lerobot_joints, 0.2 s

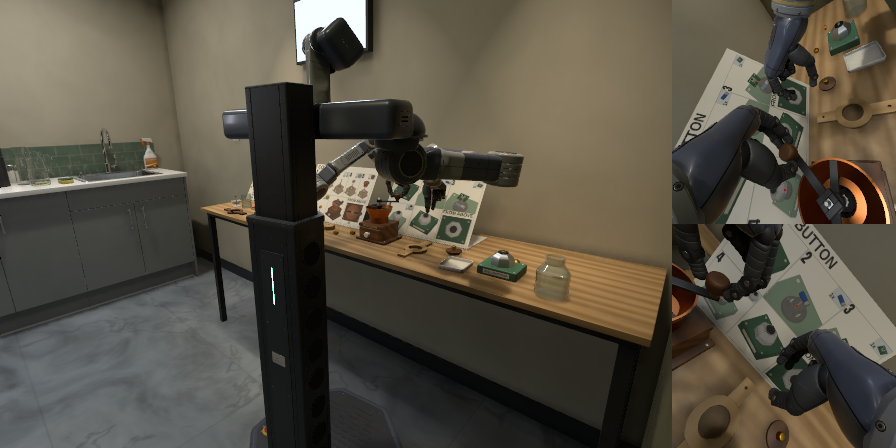R joints 35 84 -88 94 55 -68 54, 568 -99 153, 0 1 -100, 99 16 0, 36, tips 15 21 124, 23 72 126, 6 72 125, -10 40 66, -21 39 60. L joints 14 66 -38 64 66 -89 -39, 590 47 189, -1 -3 -100, -33 94 -2, 23, tips 15 -27 124, 24 -65 126, 7 -65 126, -10 -43 56, -22 -42 51. Torso joints 539. Base. Camera -741 -614 473, 78 57 -27, 59 -81 -3
{"right_j1.pos": 35.3, "right_j2.pos": 83.7, "right_j3.pos": -88.0, "right_j4.pos": 93.5, "right_j5.pos": 54.6, "right_j6.pos": -68.2, "right_j7.pos": 53.9, "right_grip.pos": 37, "right_thumb_x.pos": 15.2, "right_thumb_y.pos": 21.4, "right_thumb_z.pos": 124.0, "right_index_x.pos": 23.4, "right_index_y.pos": 71.9, "right_index_z.pos": 125.6, "right_middle_x.pos": 6.5, "right_middle_y.pos": 71.9, "right_middle_z.pos": 125.0, "right_ring_x.pos": -9.9, "right_ring_y.pos": 39.9, "right_ring_z.pos": 66.2, "right_little_x.pos": -21.3, "right_little_y.pos": 39.1, "right_little_z.pos": 59.8, "left_j1.pos": 13.8, "left_j2.pos": 65.6, "left_j3.pos": -38.1, "left_j4.pos": 64.1, "left_j5.pos": 66.3, "left_j6.pos": -89.4, "left_j7.pos": -38.9, "left_grip.pos": 24, "left_thumb_x.pos": 15.2, "left_thumb_y.pos": -26.6, "left_thumb_z.pos": 123.9, "left_index_x.pos": 23.9, "left_index_y.pos": -64.6, "left_index_z.pos": 125.8, "left_middle_x.pos": 6.5, "left_middle_y.pos": -64.6, "left_middle_z.pos": 125.8, "left_ring_x.pos": -10.3, "left_ring_y.pos": -43.0, "left_ring_z.pos": 56.2, "left_little_x.pos": -21.9, "left_little_y.pos": -41.8, "left_little_z.pos": 50.8, "t1.pos": 539.4, "forward.pos": 0.0, "left.pos": 0.0, "turn_left.pos": 0.0}

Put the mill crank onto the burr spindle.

{"right_j1.pos": 35.3, "right_j2.pos": 83.7, "right_j3.pos": -88.0, "right_j4.pos": 93.5, "right_j5.pos": 54.6, "right_j6.pos": -68.2, "right_j7.pos": 53.9, "right_grip.pos": 38, "right_thumb_x.pos": 15.4, "right_thumb_y.pos": 21.1, "right_thumb_z.pos": 124.0, "right_index_x.pos": 23.4, "right_index_y.pos": 72.1, "right_index_z.pos": 125.7, "right_middle_x.pos": 6.4, "right_middle_y.pos": 72.1, "right_middle_z.pos": 125.1, "right_ring_x.pos": -10.0, "right_ring_y.pos": 40.0, "right_ring_z.pos": 66.7, "right_little_x.pos": -21.0, "right_little_y.pos": 39.1, "right_little_z.pos": 59.9, "left_j1.pos": 13.8, "left_j2.pos": 65.6, "left_j3.pos": -38.1, "left_j4.pos": 64.1, "left_j5.pos": 66.4, "left_j6.pos": -89.4, "left_j7.pos": -38.9, "left_grip.pos": 33, "left_thumb_x.pos": 15.2, "left_thumb_y.pos": -20.5, "left_thumb_z.pos": 123.9, "left_index_x.pos": 23.9, "left_index_y.pos": -71.6, "left_index_z.pos": 125.3, "left_middle_x.pos": 6.5, "left_middle_y.pos": -72.2, "left_middle_z.pos": 125.3, "left_ring_x.pos": -10.3, "left_ring_y.pos": -42.1, "left_ring_z.pos": 57.7, "left_little_x.pos": -21.7, "left_little_y.pos": -40.8, "left_little_z.pos": 52.7, "t1.pos": 539.4, "forward.pos": 0.2, "left.pos": 0.0, "turn_left.pos": 0.0}
